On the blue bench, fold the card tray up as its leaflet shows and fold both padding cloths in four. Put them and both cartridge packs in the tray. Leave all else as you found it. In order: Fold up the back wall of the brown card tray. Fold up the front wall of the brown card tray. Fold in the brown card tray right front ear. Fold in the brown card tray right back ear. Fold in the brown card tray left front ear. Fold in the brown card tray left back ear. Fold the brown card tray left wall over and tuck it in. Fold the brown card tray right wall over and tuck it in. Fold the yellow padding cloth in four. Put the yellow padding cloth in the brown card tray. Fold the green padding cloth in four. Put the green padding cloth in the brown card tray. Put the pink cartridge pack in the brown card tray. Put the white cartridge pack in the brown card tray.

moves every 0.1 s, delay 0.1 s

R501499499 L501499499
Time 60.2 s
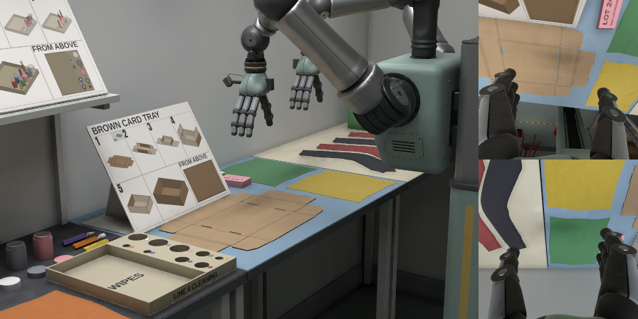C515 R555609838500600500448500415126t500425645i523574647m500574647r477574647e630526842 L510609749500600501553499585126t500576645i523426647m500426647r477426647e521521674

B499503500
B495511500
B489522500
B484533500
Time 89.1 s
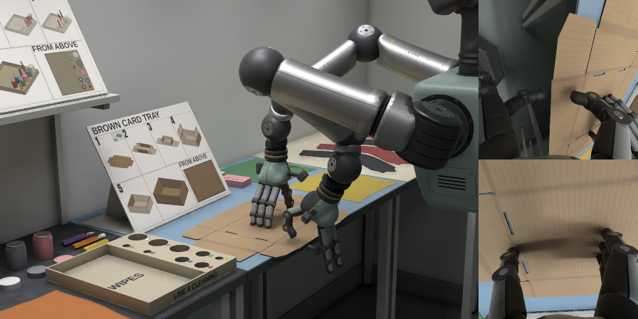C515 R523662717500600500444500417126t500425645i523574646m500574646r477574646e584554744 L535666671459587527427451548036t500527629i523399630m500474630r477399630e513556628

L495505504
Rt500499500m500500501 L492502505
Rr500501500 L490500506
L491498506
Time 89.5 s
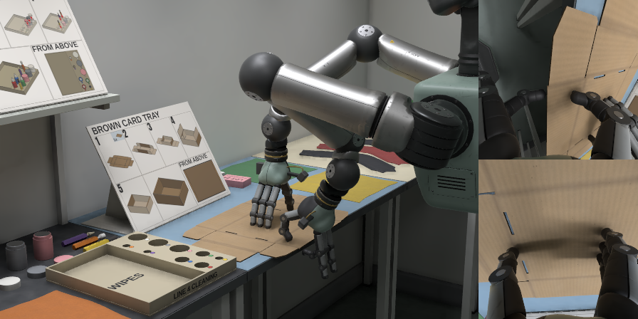C515 R523662717500600500444500417126t500424644i523574646m500575646r477574646e584554744 L531668673457586528428449547036t500527629i523399630m500474630r477399630e513559630

Rm500499500 L495498504
L499499501
hold
Rr500499500
Rt500501500
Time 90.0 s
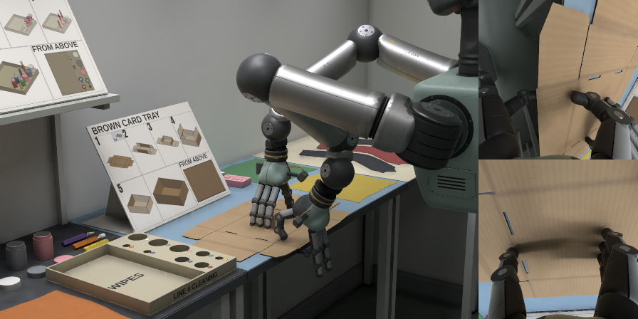C515 R523662717500600500444500417126t500424645i523574646m500574646r477574646e584554744 L529668675457586528428449547036t500527629i523399630m500474630r477399630e511559627

Ri500499500
L501497500
L501494500500500499500
Ri500500501 L500491500499500498500
L500490500499500498500
L500491501499500498500m500501500
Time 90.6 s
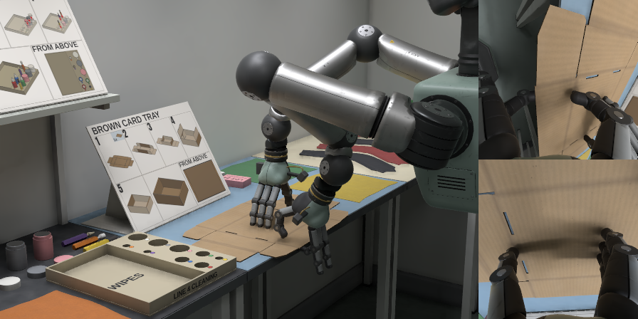C515 R523662717500600500444500417126t500424645i523574646m500574646r477574646e584554744 L529665675458587527428450547036t500527629i523399630m500473631r477399630e511557625

L499491502498500498500
L498491502497500496500
Rt500500501i500499501 L498491502497500495500m500503499
Ri500498501m500499501 L496491503497500494500m500504498
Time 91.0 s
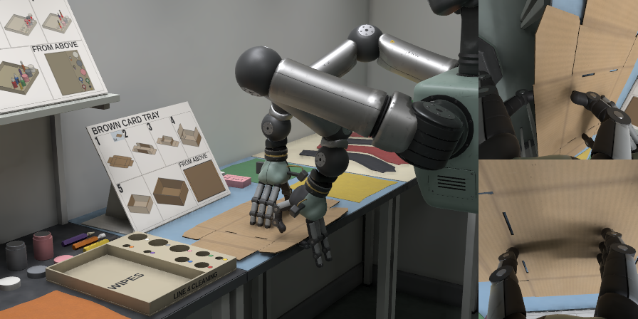C515 R523662717499600500444499417126t500424645i523575647m500574646r477574646e584554745 L529662675462589525426455549039t500528629i523399630m500471632r477399630e511554620

Rt500501501 L495491504496500494500m500505498
Ri500498500 L497493504497500496500m500507497
Rm500499500 L499495503m500508497
L500497502m500509496
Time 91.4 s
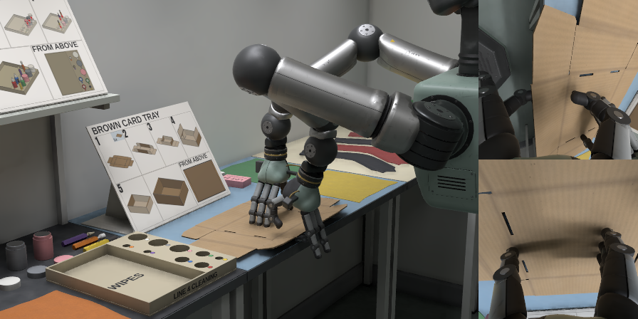C515 R522661717499600499444499417126t500424645i523575647m500574647r477574646e584553745 L527659676469593520423463551041t500528629i523399630m500469632r477399630e510553615

Rm500499500 Lm500510496
Ri500497501 Lm500511496
L500498502500499499500m500511496
Rt500502500 L498496503499499498500m500511496
